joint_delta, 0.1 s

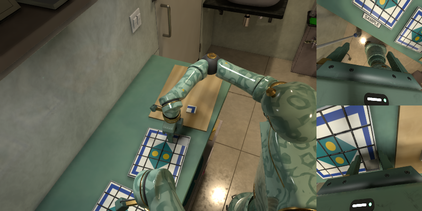R joints 105 39 -87 107 -126 114 39, 510 -160 888, 0 0 -100, -15 -99 0, 52. L joints 151 48 -111 102 164 -121 93, 477 250 1087, 1 0 -100, 1 -100 0, 110. Torso joints 201. Base. Camera 391 454 1801, 17 -64 -75, -98 -18 -8

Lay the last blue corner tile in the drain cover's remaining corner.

R517540502527512512481500 L500500500500500500500500 B500500500
